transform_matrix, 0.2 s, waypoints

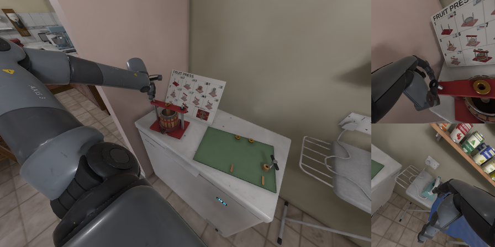R 467 -414 364, 0 0 -100, 100 0 0, 96, tips 17 -13 122, 29 106 123, 6 107 125, -18 107 121. L 457 623 208, 0 -1 -100, -67 -74 1, 8, tips 17 -28 108, 25 -62 109, 6 -45 64, -14 -43 57. Base. Head 42 43. Camera 112 55 592, 54 48 -69, 67 -75 0
right matrix: 0.000 1.000 0.000 0.467 1.000 0.000 0.000 -0.414 0.000 0.000 -1.000 0.364; gripper: 0.096; thumb: 0.017 -0.013 0.122; index: 0.029 0.106 0.123; middle: 0.006 0.107 0.125; ring: -0.018 0.107 0.121
left matrix: 0.742 -0.670 0.002 0.457 -0.670 -0.742 -0.012 0.623 0.009 0.007 -1.000 0.208; gripper: 0.008; thumb: 0.017 -0.028 0.108; index: 0.025 -0.062 0.109; middle: 0.006 -0.045 0.064; ring: -0.014 -0.043 0.057
base: 0.000 0.000 0.000
head: 0.728 0.756

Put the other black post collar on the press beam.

left matrix: 0.742 -0.670 0.003 0.457 -0.670 -0.742 -0.011 0.623 0.009 0.006 -1.000 0.208; gripper: 0.000; thumb: 0.018 -0.034 0.106; index: 0.024 -0.054 0.105; ring: -0.013 -0.043 0.057
